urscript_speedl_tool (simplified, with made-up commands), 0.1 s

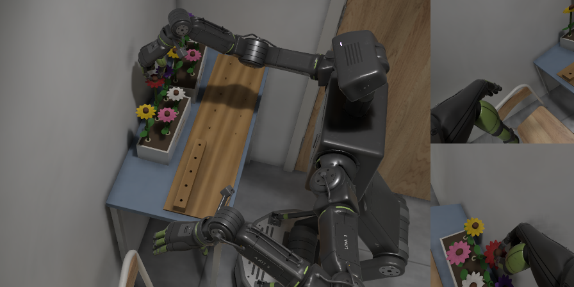R -139 1201 1180, 6 100 5, -96 7 -27, 6, tips 16 31 124, 16 59 126, 7 44 65, -10 41 58, -22 41 53. L -21 1183 567, 0 100 0, 97 0 -25, 96, tips 15 12 123, 21 -106 124, 4 -106 125, -13 -107 122, -28 -104 102. Base. Camera 2254, 4 80 60, 100 -5 0

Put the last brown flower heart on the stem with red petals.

right: speedl(in_tool([0.000, 0.000, 0.000, 0.00, 0.00, 0.00]), a=5)
right: rq_move(223)
right: set_thumb([0.000, -0.022, 0.000])
right: set_index([-0.005, 0.024, 0.000])
right: set_middle([0.000, 0.000, 0.000])
right: set_ring([0.000, 0.000, 0.000])
right: set_little([0.000, 0.000, 0.000])
left: speedl(in_tool([0.000, 0.000, 0.000, 0.00, 0.00, 0.00]), a=5)
left: rq_move(0)
left: set_thumb([0.000, 0.000, 0.000])
left: set_index([0.000, 0.000, 0.000])
left: set_middle([0.000, 0.000, 0.000])
left: set_ring([0.000, 0.000, 0.000])
left: set_little([0.000, 0.000, 0.000])
set_base([0.000, 0.000, 0.00])
